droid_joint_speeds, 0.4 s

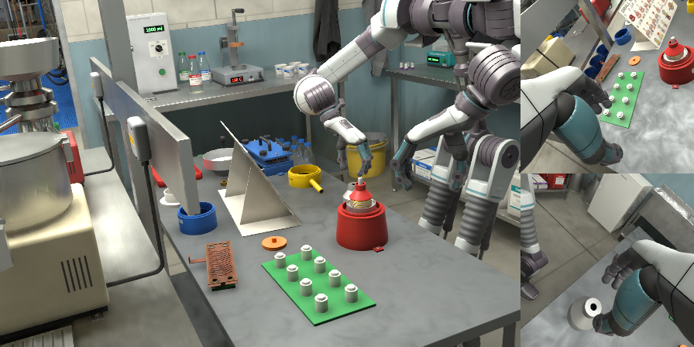R joints 49 48 -61 128 78 -69 -40, 387 -42 131, 0 0 -100, -26 96 0, 58, tips 21 18 153, 34 97 154, 9 98 155. L joints 93 89 -86 100 116 -57 -49, 568 540 304, 1 0 -100, -65 76 -1, 69, tips 21 -13 153, 34 -102 155, 9 -103 155. Torso joints 543. Base. Camera 1266 1349 716, -35 -88 -34, -91 40 -9

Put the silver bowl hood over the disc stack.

[-0.10, -0.01, -0.11, -0.15, -0.11, 0.16, -0.15, 0.51, 0.000, 0.000, 0.000, 0.000, 0.000, 0.000, 0.000, 0.000, 0.000, 0.00, 0.00, 0.00, 0.00, 0.00, 0.00, 0.00, 0.41, 0.000, 0.000, 0.000, 0.000, 0.000, 0.000, 0.000, 0.000, 0.000, -0.001, 0.000, 0.000, 0.000]
